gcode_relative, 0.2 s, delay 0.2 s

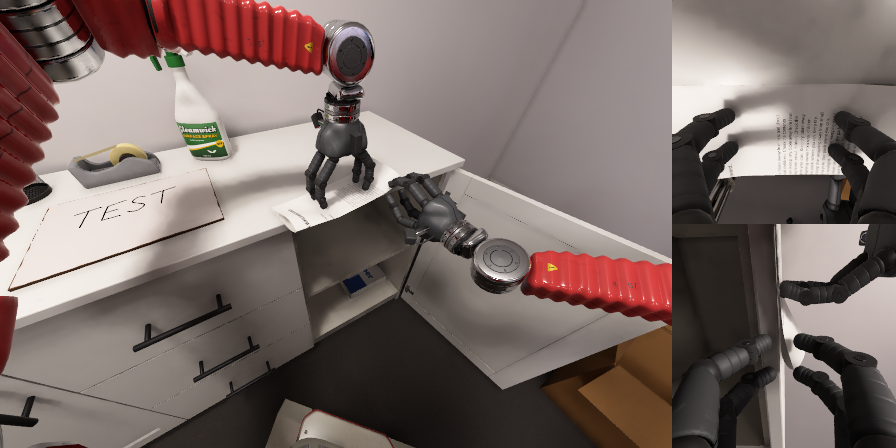R 625 2 825, 71 70 0, 0 0 100, 20, tips 18 -19 146, 18 17 146, -18 17 146, -18 -16 146. L 577 123 835, 0 0 -100, 78 -63 0, 95, tips 18 56 147, 18 -55 147, -18 -55 147, -18 55 147. Head 16 44. Camera 190 22 1118, 69 20 -70, 28 -96 0

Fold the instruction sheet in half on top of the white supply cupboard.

T1 G91 G1 X-0.2 Y-0.6 Z0.3 A0.0 B0.0 C0.0 S26.5
T2 G91 G1 X0.7 Y-3.5 Z-0.1 A-0.1 B0.1 C-2.5 S95.9
T2 M100 (index) 0.0 -1.1 0.0
T2 M100 (ring) 0.0 1.0 0.0
